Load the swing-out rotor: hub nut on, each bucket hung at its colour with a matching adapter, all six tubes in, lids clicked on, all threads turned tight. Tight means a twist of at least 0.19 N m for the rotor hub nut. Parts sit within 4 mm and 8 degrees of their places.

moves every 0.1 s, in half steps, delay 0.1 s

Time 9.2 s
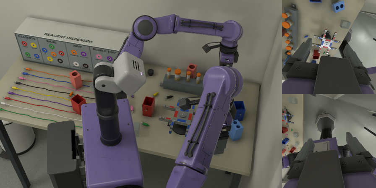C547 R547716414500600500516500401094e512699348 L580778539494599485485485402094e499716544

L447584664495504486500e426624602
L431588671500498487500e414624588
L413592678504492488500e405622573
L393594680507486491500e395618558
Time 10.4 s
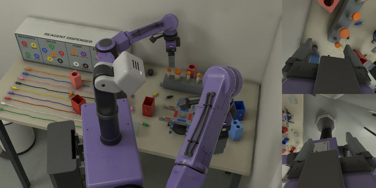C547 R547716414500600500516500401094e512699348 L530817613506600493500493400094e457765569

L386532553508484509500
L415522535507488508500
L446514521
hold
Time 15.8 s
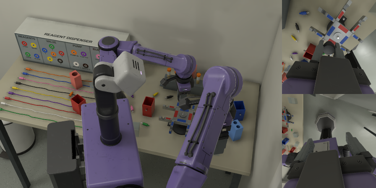C547 R547716414500600500516500401094e512699348 L541815538499600501512501401032e462761569

L510548467
L504532485
hold
hold
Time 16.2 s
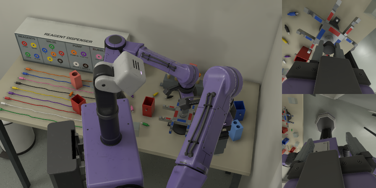C547 R547716414500600500516500401094e512699348 L543821533499600500512500401032e468760570

hold
hold
L499508502
L498518503
L496524502
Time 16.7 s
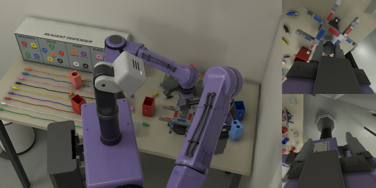C547 R547716414500600500516500401094e512699348 L543822532500600500512500401032e468760570

L499524502
L500522500
L500520500
L500516500
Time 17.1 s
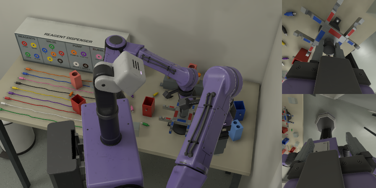C547 R547716414500600500516500401094e512699348 L543826533499600500512500401032e468760570

hold
hold
L500504500
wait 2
L500504500500544500500
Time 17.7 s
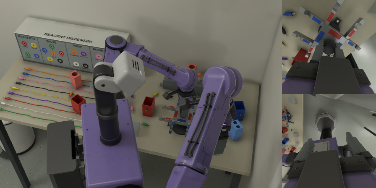C547 R547716414500600500516500401094e512699348 L543827533500600500512500401032e468760570

L500504500500588500500
L500504500500626500500
L500504500500642500500
L500504500500648500500
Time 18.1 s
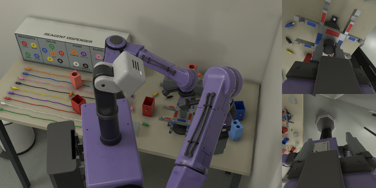C547 R547716414500600500516500401094e512699348 L543827533500600500469500405032e468760570

L500504500500650500500
L500504500500650500500
L500504500500652500500
L502504501500652500500
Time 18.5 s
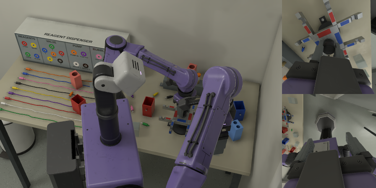C547 R547716414500600500516500401094e512699348 L543827533500600500411500454032e468760570

L502504501500652500500
L502504501500652500500
L502502501500650500500
L502502501500650500500
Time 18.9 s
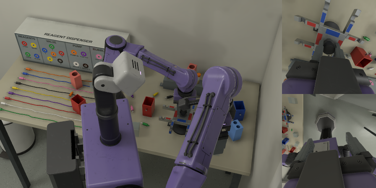C547 R547716414500600500516500401094e512699348 L542827533500600500405500532032e468760570

L502502501500652500500
L502502501500652500500
L502502501500652500500
L503502500500652500500
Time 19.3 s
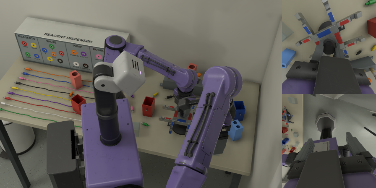C547 R547716414500600500516500401094e512699348 L542827533500600500448500585032e468760570

L503502500500652500500
L503502500500652500500
L503502500500644500500
L503502500500606500500
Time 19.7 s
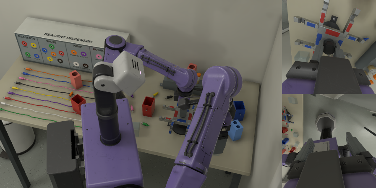C547 R547716414500600500516500401094e512699348 L542827533500600500525500597032e468760570

L503502500500564500500
hold
hold
hold
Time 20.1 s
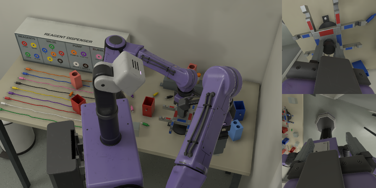C547 R547716414500600500516500401094e512699348 L542827533500600500565500576032e468760570

hold
L503502500500458500513
L503502500500414500500
L503502500500376500500
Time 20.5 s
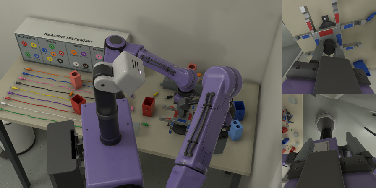C547 R547716414500600500516500401094e512699348 L542827533500600500564500577032e468760570

L501500498500362500500
L500498500501356498500
L498500499500354500500
L500500500500354500500
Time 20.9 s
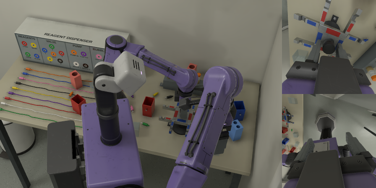C547 R547716414500600500516500401094e512699348 L543827533500600500492500600045e468760570

L500500500500354500500
L500500500500354500500
L500500500500354500500
L500500500500352500500
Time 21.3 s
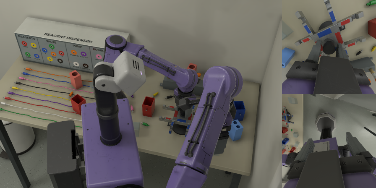C547 R547716414500600500516500401094e512699348 L543828533500600500431500572045e468760570

L500500500500352500500
L500500500500352500500
L500500500500354500500
L500498500500354500500
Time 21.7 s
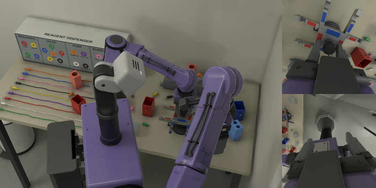C547 R547716414500600500516500401094e512699348 L543828533500600500400500492045e468760570

L498500499500354500500
L498500499500354500500
L500500500500354500500
L500500500500354500500
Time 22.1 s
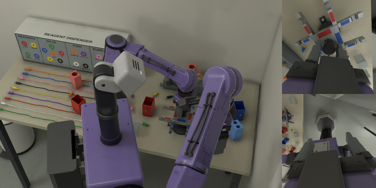C547 R547716414500600500516500401094e512699348 L543828533500600500427500431045e468759570

L500500500500354500500
L500500500500352500500
L500500500500352500500
L500500500498352499500e499504502
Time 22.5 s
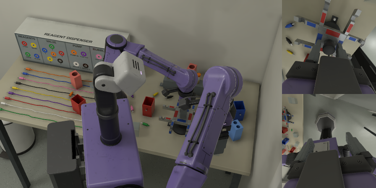C547 R547716414500600500516500401094e512699348 L543828533500600500496500400045e469759570

L501498498498354499500
L500500500500354500500
L500500500500354500500
L500500500500354500500
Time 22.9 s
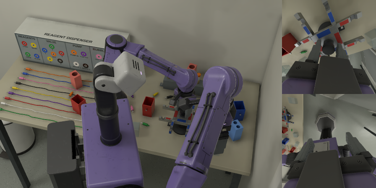C547 R547716414500600500516500401094e512699348 L543827533500600500568500427045e468759570

L500500500500360500500
L500500500500396500500
L498500499
hold
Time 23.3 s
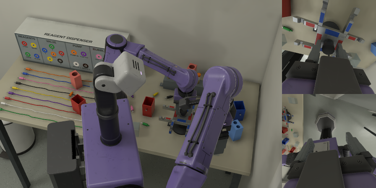C547 R547716414500600500516500401094e512699348 L543828533500600500600500495045e469759570

hold
hold
hold
L500500500500544500478
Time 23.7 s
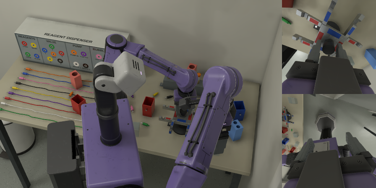C547 R547716414500600500516500401094e512699348 L543828533500600500600500502045e469759570

L500500500500590500500
L502500501500628500500
L502500501500644500500
L502500501500650500500
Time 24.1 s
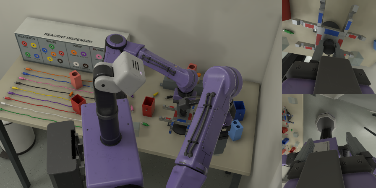C547 R547716414500600500516500401094e512699348 L542828533500600500591500459032e469759570

L502500501500652500500
L502500501500652500500
L502500501500652500500
Re501500498 L503498500500652500500e497508500
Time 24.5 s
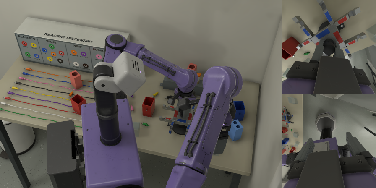C547 R547716414500600500516500401094e512699348 L542828533500600500543500410032e469759570

L503498500500654500500
L503498500500654500500
L503498500500654500500
L503498500500652500500
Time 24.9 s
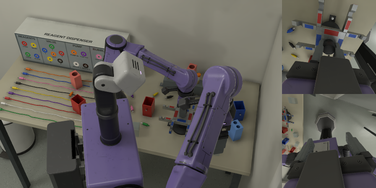C547 R547716414500600500516500401094e512699348 L542828533500600500464500407032e468760570

L503498500500652500500
L503498500500652500500
L501498498500654500500
L501498498500654500500
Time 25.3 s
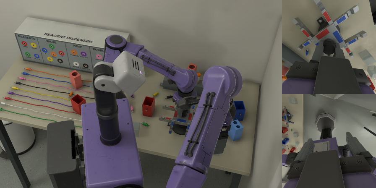C547 R547716414500600500516500401094e512699348 L542828533500600500408500461032e468760570

L501498498500654500500
L501498498500654500500
L501498498500652500500
L501498498500652500500
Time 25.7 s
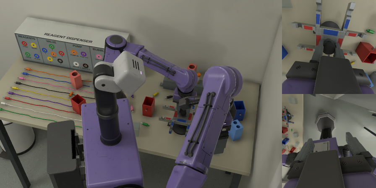C547 R547716414500600500516500401094e512699348 L543828533500600500413500550032e468760570

L501498498500646500500
L501498498500608500500
L501498498500564500500
hold
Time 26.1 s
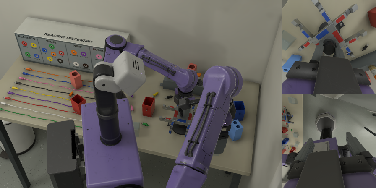C547 R547716414500600500516500401094e512699348 L543828533500600500466500594032e468760570

hold
hold
hold
L500498500500456500513
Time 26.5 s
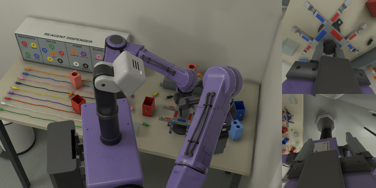C547 R547716414500600500516500401094e512699348 L543828533500600500474500596032e468760570

L500498500500410500500
L500498500500372500500
L500500500500356500500
L500500500500350500500
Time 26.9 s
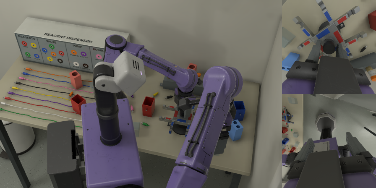C547 R547716414500600500516500401094e512699348 L543827533500600500442500582045e468760570

L500500500500348500500
L500500500500348500500
L498500499500348500500
L500500500500346500500
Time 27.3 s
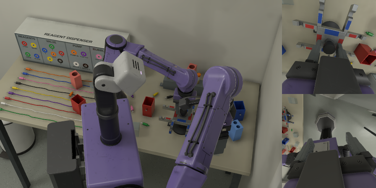C547 R547716414500600500516500401094e512699348 L543828533500600500400500506045e468759570

L500500500500346500500
L500500500500346500500
L500500500500348500500
L500500500500348500500e502504501
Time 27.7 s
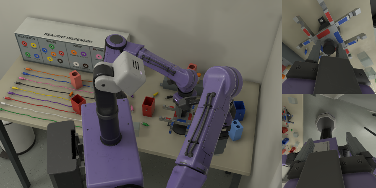C547 R547716414500600500516500401094e512699348 L543827533500600500428500431045e468759570

L498500499500348500500
L500500500500348500500
L500500500500346500500
L500500500500346500500
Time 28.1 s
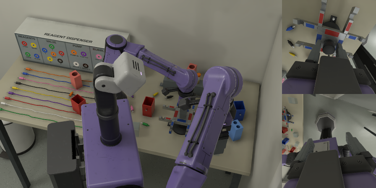C547 R547716414500600500516500401094e512699348 L543828533500600500490500401045e468760570

L500500500498346499500
L500498500498348499500
L498500499498348499500
L498500499500348500500
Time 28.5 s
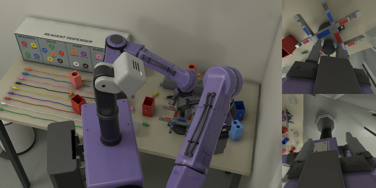C547 R547716414500600500516500401094e512699348 L543828533500600500566500424045e468759570

L500500500500354500500
L500500500500392500500
L500498500500444500479
L500498500500518500500
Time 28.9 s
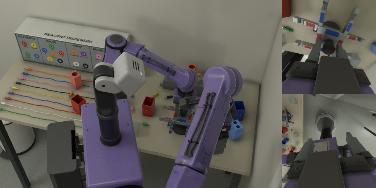C547 R547716414500600500516500401094e512699348 L543828533500600500600500490045e468759570

L501500498500580500500
L501500498500622500500
L501500498500642500500
L501500498500650500500
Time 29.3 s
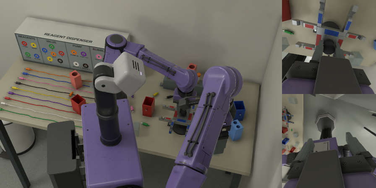C547 R547716414500600500516500401094e512699348 L542828533500600500595500468032e469759570

L501498498500652500500
L500498500500652500500
L500498500500652500500
L500498500500652500500
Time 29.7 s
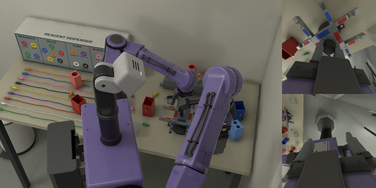C547 R547716414500600500516500401094e512699348 L543828533500600500534500406032e468759570

L500498500500652500500
L500498500500654500500
L500498500500654500500
Re500498500 L500498500500654500500e500506500
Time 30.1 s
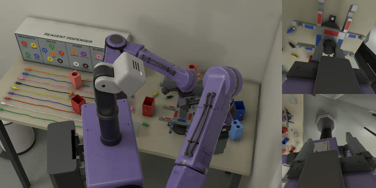C547 R547716414500600500516500401094e512699348 L543828533500600500464500407032e468759570

L500498500500652500500
L500498500500652500500
L502498501500652500500
L502498501500654500500
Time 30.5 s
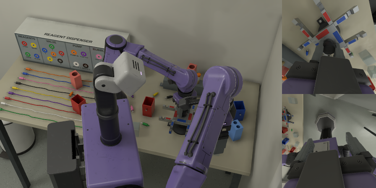C547 R547716414500600500516500401094e512699348 L542828533500600500404500471032e468760570

L502498501500654500500
L502498501500654500500
L502498501500652500500
L502498501500652500500
